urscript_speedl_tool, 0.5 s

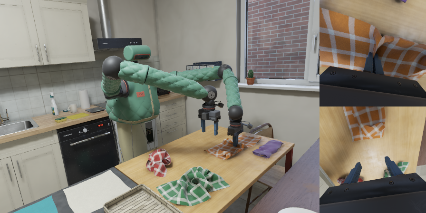R 239 405 1044, 0 100 0, 66 0 -75, 68. L 434 563 1190, 0 100 0, -76 0 -65, 4. Base. Camera 707, -2 23 97, 100 8 0

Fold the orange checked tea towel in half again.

speedl(in_tool([0.001, 0.001, 0.001, 0.00, 0.00, 0.00]), a=5) # right
rq_move(96) # right
speedl(in_tool([0.001, 0.000, -0.025, 0.00, 0.00, 0.00]), a=5) # left
rq_move(242) # left
set_base([0.000, 0.000, 0.000])
